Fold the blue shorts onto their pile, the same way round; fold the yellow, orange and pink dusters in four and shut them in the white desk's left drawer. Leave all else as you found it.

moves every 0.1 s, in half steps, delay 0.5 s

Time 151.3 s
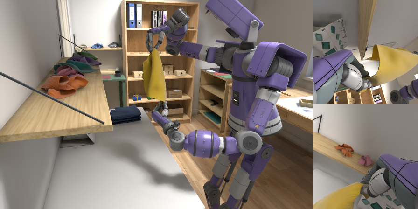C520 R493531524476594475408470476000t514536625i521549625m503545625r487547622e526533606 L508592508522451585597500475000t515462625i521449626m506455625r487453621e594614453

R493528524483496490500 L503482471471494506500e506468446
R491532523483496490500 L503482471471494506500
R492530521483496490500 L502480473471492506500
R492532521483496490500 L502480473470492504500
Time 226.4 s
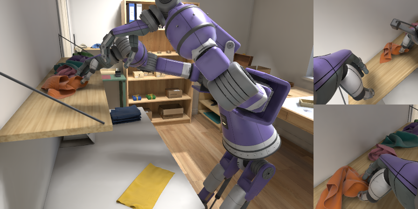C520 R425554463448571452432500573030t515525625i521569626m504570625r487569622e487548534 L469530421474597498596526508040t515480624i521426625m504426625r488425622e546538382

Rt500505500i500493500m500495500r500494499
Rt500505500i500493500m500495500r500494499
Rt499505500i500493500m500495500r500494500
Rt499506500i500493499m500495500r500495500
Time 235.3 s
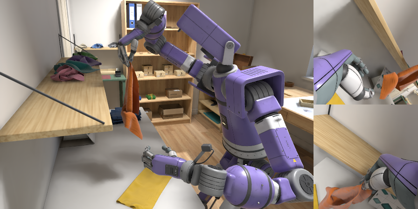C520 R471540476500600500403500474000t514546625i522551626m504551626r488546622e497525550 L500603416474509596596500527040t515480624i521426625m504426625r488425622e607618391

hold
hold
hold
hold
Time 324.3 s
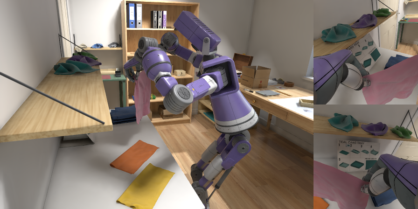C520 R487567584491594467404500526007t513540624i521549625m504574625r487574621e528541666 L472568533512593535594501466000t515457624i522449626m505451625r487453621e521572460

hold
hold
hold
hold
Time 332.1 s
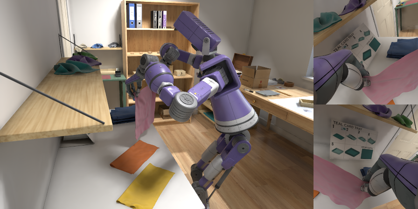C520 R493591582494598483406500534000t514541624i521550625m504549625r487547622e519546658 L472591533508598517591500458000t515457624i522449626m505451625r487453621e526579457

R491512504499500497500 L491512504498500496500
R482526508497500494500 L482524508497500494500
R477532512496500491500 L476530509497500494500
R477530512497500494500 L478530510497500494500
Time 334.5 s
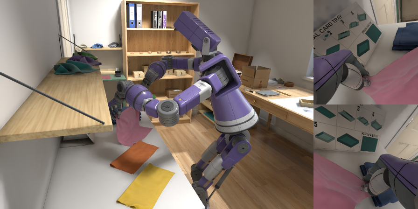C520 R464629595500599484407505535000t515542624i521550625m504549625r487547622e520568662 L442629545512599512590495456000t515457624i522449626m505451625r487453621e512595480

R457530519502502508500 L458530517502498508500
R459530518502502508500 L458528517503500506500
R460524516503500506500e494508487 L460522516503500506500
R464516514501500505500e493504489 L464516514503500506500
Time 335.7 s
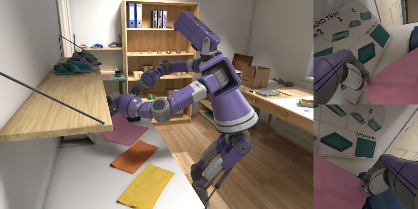C520 R442643605488599488407493536000t514542624i521550625m504549625r487547622e518575657 L421643555501599517590507457000t515457624i522449626m505451625r487453621e506599497

R494502503 L495502501501500505500
R521492491502500504500 L519492490
R537486484502500504500 L535488483501500503500
R537484484502500504500e506490513 L537486484501500503500e522508446
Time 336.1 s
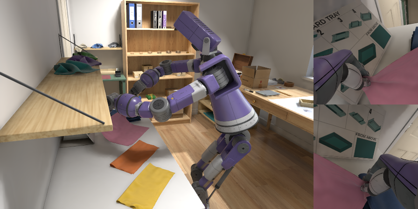C520 R438644606487599489407492536000t514542624i521550625m504549625r487547622e517577655 L417644556500598517590508457000t515457624i522449626m505451625r487453621e504598503

R536486486501500503500e506490513 L537486484502500504500
R536488486501500503500e507492511 L537488484502500504500
R540492484503500506500e508502509 L541492482503500506500
R543496481504500509500e506508506 L543496481504500509500
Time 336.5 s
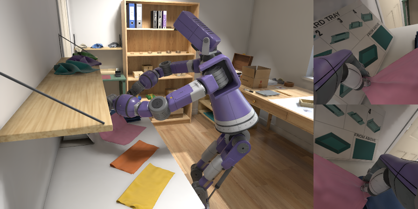C520 R437645606485598490407489535000t514542624i521550625m504549625r487547622e517577656 L416645557497598518589511457000t515457624i522449626m505451625r487453621e504599502

R545502482505500512500e504512505 L543502481506500510500
R545502482505500512500e503512502 L543502481505500512500
R542500483505500512500e503512499 L542500483505502512500
R542502483505500512500e502514497 L541502482505502512500
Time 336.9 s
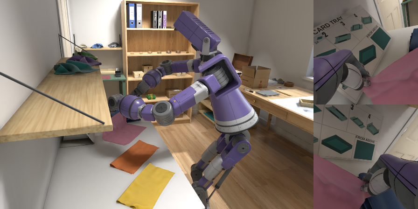C520 R445642603482598491407486535000t514542624i521550625m504549625r487547622e519576658 L423642554494598519589514457000t514457624i522449626m505451624r487453621e509601491

R541510482506500513500 L541508482506500513500
R538516483507500516500 L538516483507500516500
R540522484507500516500 L540520484507500516500
R539520485507500516500 L539520485507500516500
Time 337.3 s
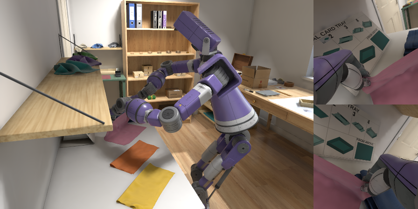C520 R453641600474596494409478535000t514542624i521550625m504549625r487547622e520578659 L432642550487597522588522458000t514457624i522449626m505451624r487453621e517604481

R537520484507500516500e498528480 L537520484507500516500
R536522486507500516500e495528476 L535522483507500516500
R530524488507500516500 L529522487507500516500
R524526491506500513500 L524526491505500515500
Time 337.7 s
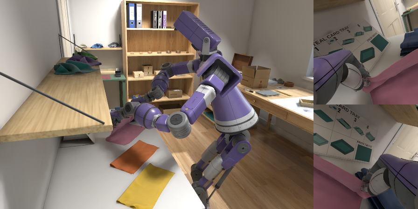C520 R462643596464593499412466533000t514542624i521549625m504549625r487547622e520584657 L440643546476593527585534459000t514457624i522449626m505451624r487453621e529608471

R517524494505500512500 L518526492505500512500
R517526494505500512500 L517526494505500512500
R518528492506500513500 L516526493505500512500
R518524492505500512500 L517526491505500512500
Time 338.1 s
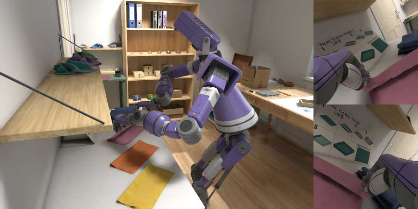C520 R468647593455589503416456532000t514542624i521549625m504549625r487547622e520588654 L447647543467589531581544460000t514457624i522449626m505451624r487453621e537611468

R512516495502500508500 L511516493
R505506499501500503500
hold
hold
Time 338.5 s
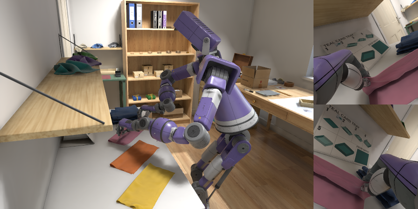C520 R472652592447585506420448530000t514542624i521549625m504549625r487547622e520594650 L451651542459585534576552462000t514457624i522449626m505451624r487453621e546617468

L500500500
R497498501 L497500501
R494498503500502500500 L493498505502502501500
R491496504500504500500 L486498508502504501500
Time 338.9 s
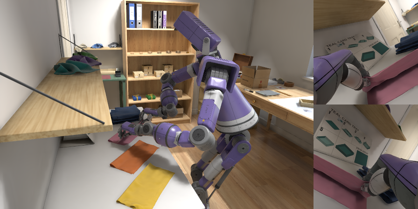C520 R475655590442581508423443528000t514542624i521549625m504549625r487547622e521598647 L453655541455581536574557463000t514457624i522450626m505451624r487453621e551620469

R491496504500506500500e494494494 L483496509500504500500
R489496503 L483496509500504500500
R489496503500504500500 L483496509500504500500
R492500502500504500500 L489502507500504500500
R497508501 L495508504
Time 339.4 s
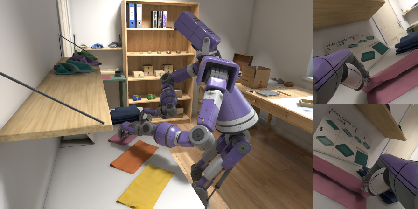C520 R474655591442581508423443529000t514542624i521549625m504549625r487547622e521598648 L452655541455581537573557463000t514457624i522450626m505451624r487453621e550619469

R503518499 L502518501
R504522498 L502520501
R503520499 L503522499
R503520499 L504522498
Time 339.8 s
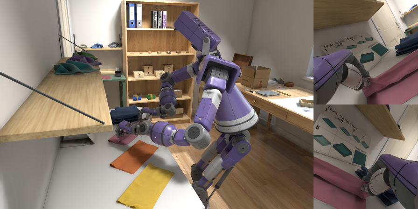C520 R472654592443581510424443531000t514542624i521549625m504549625r487547622e520597647 L449654543456581538572557461000t514457624i522450626m505451624r487453621e544617469

R503518499 L503518499
L503510499
R500504500 L500504500
hold
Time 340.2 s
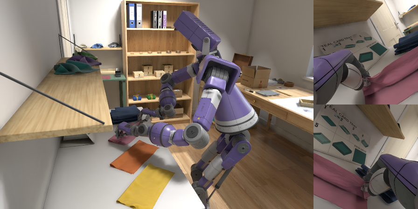C520 R472657592443581511425443532000t514542624i521549625m504549625r487547622e521600646 L449657544456581539572557461000t514457624i522450626m505451624r487453621e544618470

hold
Rt505531483 Li497521490m500509495r500499500
R500498500t504521489i498487493m501498497r500505500 L500498500t504478489i498512495m500503498r500495501
Rt502501498i500504499m500509500r500510500 L500496500t502499497i499496499m500491500r500490500
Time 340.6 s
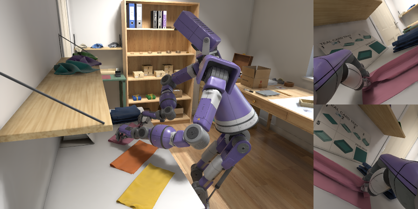C520 R472660591443581511424443532000t514542624i521549625m504549625r487547622e521601645 L449660543456581539572557461000t514457624i522450626m505451624r487453621e545619471

R501496498t501486501i501515501m500517501r500519500 L500496500t501515500i499485500m500482501r499478502
Rt502482501i502517500m500517501r500514500 Lt501518501i500483501r500482501
Rt502482502i501516500m501513501 L500498500t501519502i500484500m500488501r500489500
R500498500t500492500i500507499m501505500r500505500 L500498500t500508500i500494499m500496500
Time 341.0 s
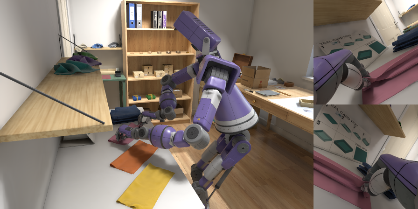C520 R472660591443581511424443532000t514542624i520550625m504549624r487547622e521601645 L449660543456581539572557461000t514457624i521450626m504451624r487452622e545619471

R500496500t500499500i500501500m500501500 L500496500t500501500i500499499m500499500
Rm500499500
R500498500 L500496500
R500498500
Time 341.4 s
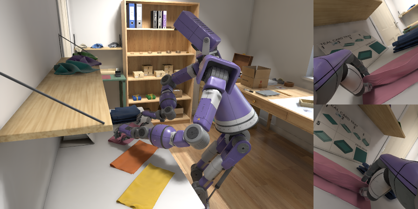C520 R473660591443581511425443532020t515530624i521564626m504565625r487564622e521601645 L449660543456581539572557461020t515470624i521435626m504435625r487433623e545619471

hold
R500498500 L500498500
hold
hold
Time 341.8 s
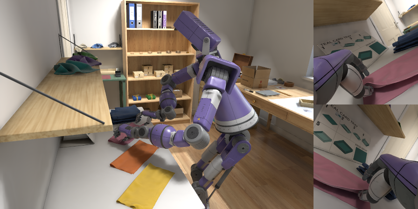C520 R473659591443581511425443532027t515526624i521568625m504568625r487568622e521601645 L449659543456581539572557461027t515474624i521432625m504432625r487432622e545619471

hold
R512498495e496498495 L510500494
R521498491 L519498490
R526496487 L526498487
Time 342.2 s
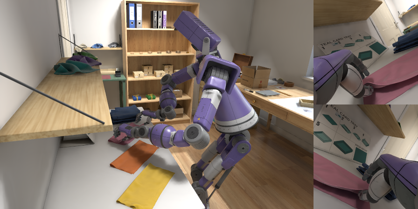C520 R473659591443581511425443532027t515526624i521567625m504568625r487568622e521601645 L449659543456581539572557461027t515474624i521432625m504432625r487432622e545618470

R525498489 L528498488
R525498489 L525498489500502500500
R525498489 L525496489
R526498487 L526496487
R525494489 L525494489
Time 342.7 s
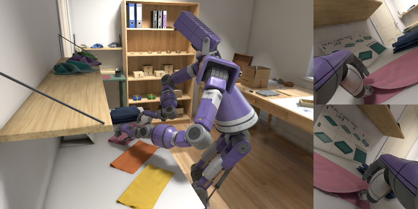C520 R476658590443581511425443532027t515526624i521567625m504568625r487568622e521601644 L452658542456581539572557461027t515474624i521432625m504432625r487432622e548618469

R523482492497498494500e510508510 L519482490497500494500
R519466495494500487500e509496521 L517468491494500487500
R516456496491500483500 L516456493491500483500
R515452495492500482500 L514454492490500481500
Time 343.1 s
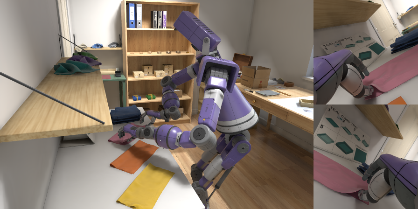C520 R481658587443581511425443532027t515526624i521567625m504568625r487568622e522603643 L457657539457581539571557460027t515474624i521432625m504432625r487432622e553617466

R508446498491500479500 L506446494491500479500
R501436503491500479500e492464526 L499436497491500479500
R497428505489500480500e487450527 L495430497490500478500
R499430506490500478500e486446524 L495430497488500477500
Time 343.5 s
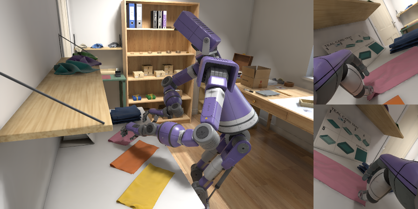C520 R485652586449586507421450534027t515526624i521567625m504568625r487568622e523603646 L462652537462585536575551458027t515474624i521432625m504432625r487432622e552612460

R499430506490500478500e490452522 L495430497490500478500
R498436503491500479500e493460519 L497434498490502481500
R499458502494500487500 L498458499494502487500
hold
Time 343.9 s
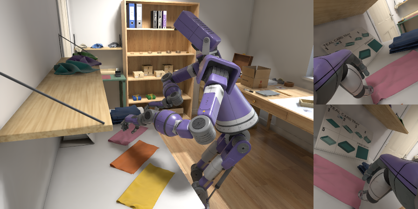C520 R487640586462592501414464537026t515526624i521567625m504568625r487568622e521596651 L462640536476592529582536455027t515474624i521432625m504432625r487432622e545601456

hold
L499500502
hold
B497497505
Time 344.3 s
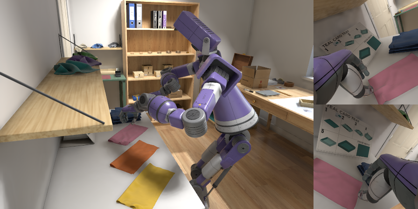C520 R487627586475597495410478539026t515526624i521567625m504568625r487568622e520587654 L462627535488597523585522453027t515474624i521432625m504432625r487432622e537594455

B493491514
B487483525
B482476534
B478470542
B476466548
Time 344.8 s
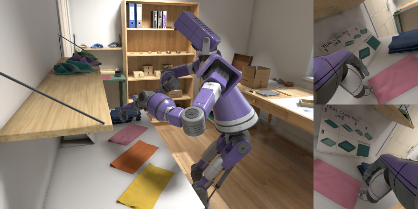C520 R487627586475597495410479539026t515526624i521567625m504568625r487568622e520587654 L462628535489597523586521453027t515474624i521432625m504432625r487432622e537594456

B474463551
B473462553
B473462553
B475465551
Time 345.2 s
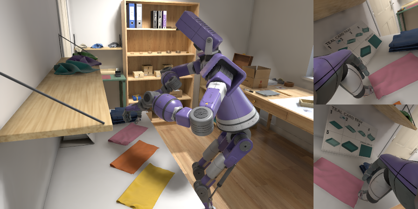C520 R492627585475597493408479532026t515526624i521567625m504568625r487568622e520587656 L471628532487597522589521460027t515474624i521432625m504432625r487432622e555594460

B477468546
B481474538
B485479530
B490486520
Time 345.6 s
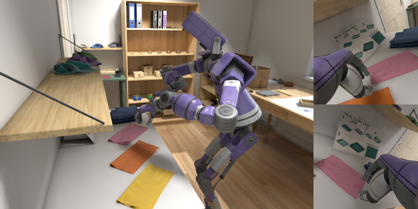C520 R502627585477597490404479518026t515526624i521567625m504568625r487568622e519587659 L489628530484597520594521473027t515474624i521432625m504432625r487432622e583594470

B495493509
hold
hold
hold
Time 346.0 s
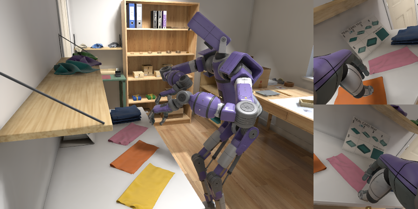C520 R510627585478597487402479506026t515526624i521567625m504568625r487568622e518587660 L504627529481597518596521485027t515474624i521432625m504432625r487432622e603594480

hold
hold
R495498501503490499500t500495500i500505500m500505500r500506500 L519508488509488505500t500505500i500495500m500495500r500495500
R489496503504480498500t500489500i500511500m500511500r500511500 L536518474518478508500t500510500i500490500m500490500r500489500
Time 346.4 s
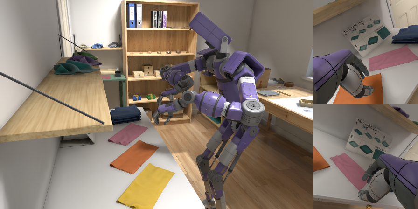C520 R512627585478597486402479503026t515526624i521567625m504568625r487568622e518587661 L507628529481597517597521487027t515474624i521432625m504432625r487432622e605594482

R488496505505476499500t500485500i500515500m500515500r501512500 L548522470522472510500t500514500i500487500m500486500r501489500
R490496506505476499500r500511500 L546520473522472510500m500490500r500490499
R488496505504476498500 L544522472522474510500
R486496504505476496500 L545524470522474510500
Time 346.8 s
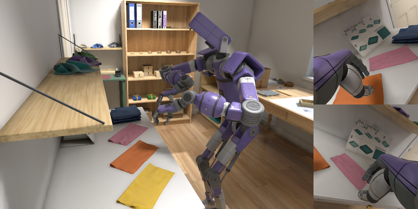C520 R512627585479597486402479503027t515526624i521568625m504568625r487568622e518587662 L507628529481597518597522488027t515474624i521432625m504432625r487432622e607594481

R486496504506476497500 L546522473524472511500r500499500
R486496504505476499500e505474531 L546522476524472511500
R488496505504476498500 L546524476522474510500
R488496505504476498500 L547526474522474510500
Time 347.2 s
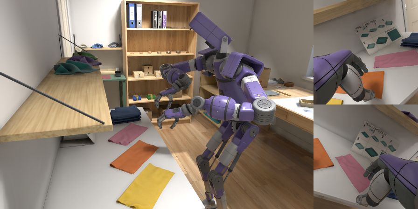C520 R510626586482597487403480486055t515512624i521582625m504582625r488581622e518583669 L516632523470591527595529510053t515487624i521419625m504419625r488420622e623589479

R487496506505476499500 L547526471522472510500
R486494504505476499500 L548524470522470510500
R486494504505476496500 L547524471522470510500
R488496505505476496500 L544526472522472510500
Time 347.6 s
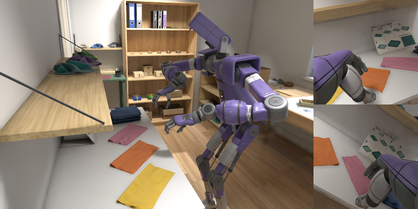C520 R507626587486598488407483469058t515510624i521583625m504583625r487584622e520578676 L524635518457583534589533533055t515489624i521419625m504418625r487418621e636589482

R488496505505476499500 L537536473522472510500
R486496504505476499500 L527548474522472510500
R486496504505476499500 L521558475522472510500
R486496504504476498500 L517560475522472510500
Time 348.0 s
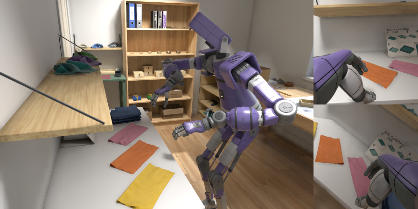C520 R505625588489599489412485454058t515510624i521583625m504583625r487584622e521576680 L532639513445575537579532552055t515489624i521419625m504418625r487418621e649597491

R489496503505476496500e503478511 L516558477522474510500
R486496504506476497500e500474507 L516560477522472510500
R486496504505476499500 L517558475521472512500
R488498505505476499500 L517560475522472510500
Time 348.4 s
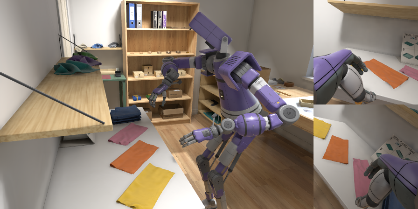C520 R502624589493599492423490437058t515510624i521583625m504583625r487584622e523572685 L540647507431564535563527573055t515489624i521419625m504418625r487418621e662611512

R488496505504476498500 L516558477522474510500
R486496504505476496500 L516560477522472510500
R487496502506476497500 L516560477524472511500
R489496503505478499500 L515554478520474509500
